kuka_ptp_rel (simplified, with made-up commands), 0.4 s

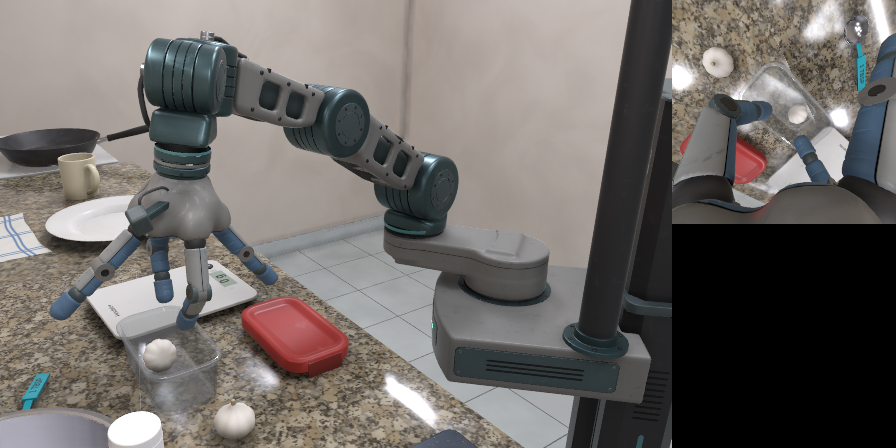R joints 12 -70 50 29 -42 97 143, 469 408 113, 13 5 -99, 72 -69 6, 46, tips 0 -32 158, 124 0 139, 0 33 157, -124 0 138. Torso joints 539. Camera 161 985 452, 18 -92 -36, -98 -20 0

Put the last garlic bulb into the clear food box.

PTP_REL {A1 8.37, A2 -6.36, A3 -5.43, A4 8.61, A5 -1.69, A6 -12.95, A7 0.52}
GRIP(45.8)
